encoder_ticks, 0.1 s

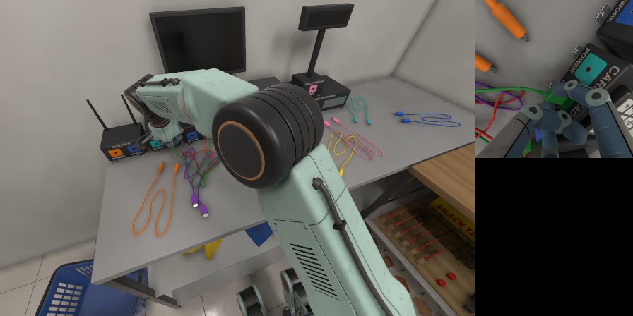R joints -25 28 69 -20 53 32, 638 230 40, 38 -3 -93, 93 2 38, 22, tips 0 29 102, 14 -1 143, -14 -1 144. Torso joints 48. Base. Head -21 47. Camera 90 182 490, 64 -24 -73, -35 -94 0
1761,2364,2828,1817,2649,2416,22,0,29,102,14,-1,143,-14,-1,144,48,0,0,2048,1813,2583

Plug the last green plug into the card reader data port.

1761,2364,2828,1817,2648,2416,17,0,29,102,18,3,141,-18,3,141,48,0,0,2048,1814,2583
